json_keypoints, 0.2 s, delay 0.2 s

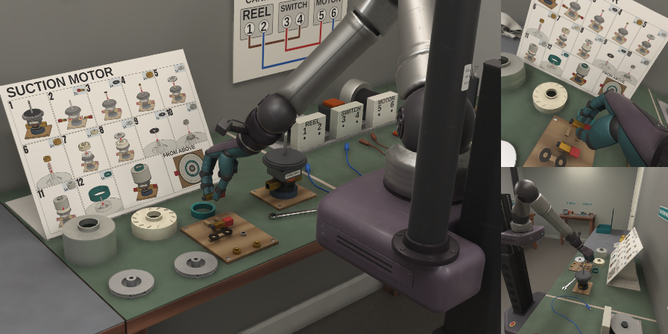R 550 60 81, 0 26 -97, 100 0 0, 7, tips 16 36 124, 24 57 125, 7 58 125, -10 41 57, -22 41 52. Base. Camera -594 898 808, 70 -57 -43, -63 -78 2
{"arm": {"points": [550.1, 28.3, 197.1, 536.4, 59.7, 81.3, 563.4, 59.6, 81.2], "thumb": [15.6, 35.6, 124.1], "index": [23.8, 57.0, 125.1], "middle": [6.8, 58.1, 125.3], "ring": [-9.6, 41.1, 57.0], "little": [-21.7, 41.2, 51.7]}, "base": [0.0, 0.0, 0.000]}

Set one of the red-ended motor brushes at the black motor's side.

{"arm": {"points": [553.3, -32.0, 289.6, 543.5, -0.8, 173.7, 563.5, -0.6, 173.8], "thumb": [16.7, 51.8, 118.2], "index": [22.0, 49.8, 122.8], "middle": [6.0, 49.1, 120.8], "ring": [-10.6, 42.1, 56.1], "little": [-21.6, 41.7, 51.1]}, "base": [-0.2, 0.0, 0.000]}
